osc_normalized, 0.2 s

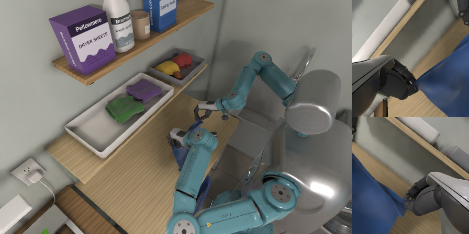R 478 -25 1045, 17 17 -97, 98 4 18, 0, tips 14 44 122, 22 56 125, 4 54 124. L 479 191 1068, 17 3 -99, -98 14 -16, 0, tips 16 -40 123, 21 -55 125, 4 -55 124. Base. Camera 229 590 1787, 36 -56 -75, -82 -57 3

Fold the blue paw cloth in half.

[0.077, 0.001, -0.048, 0.000, 0.000, 0.000, 1.00, 0.000, 0.000, 0.000, 0.000, 0.000, 0.000, 0.000, 0.000, 0.000, 0.079, 0.000, -0.046, 0.000, 0.000, 0.000, 1.00, 0.000, 0.000, 0.000, 0.000, 0.000, 0.000, 0.000, 0.000, 0.000, 0.000, 0.000, 0.000]
